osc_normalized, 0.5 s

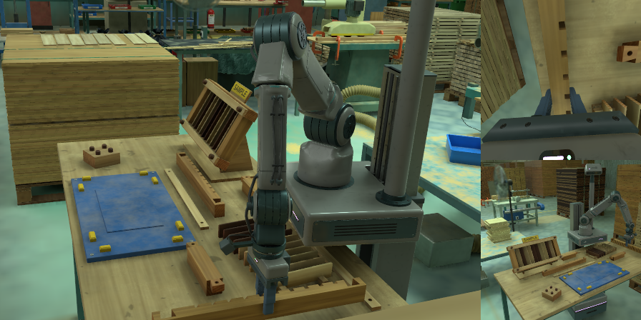R 302 389 68, 0 0 -100, 17 -99 0, 32. Base. Camera 547 1346 754, -17 -92 -35, -98 17 4

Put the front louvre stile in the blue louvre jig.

[0.247, -0.372, 0.123, 0.002, 0.001, -0.531, 0.99, 0.000, 0.000, 0.000]
